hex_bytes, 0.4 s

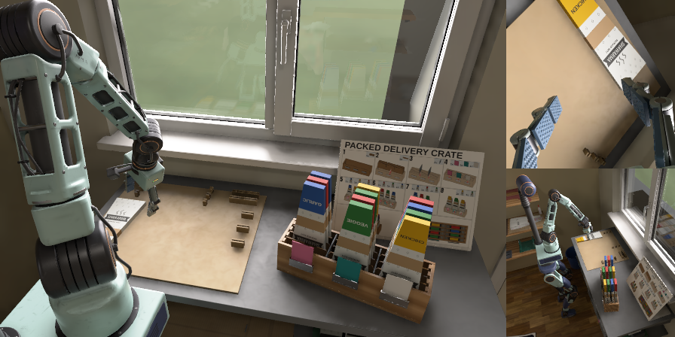R -334 676 872, -29 91 31, -69 -42 59, 91. Base. Camera 846, 0 55 84, 100 1 0

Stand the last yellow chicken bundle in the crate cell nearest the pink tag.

999B4DADAA7473E3EE578800800800
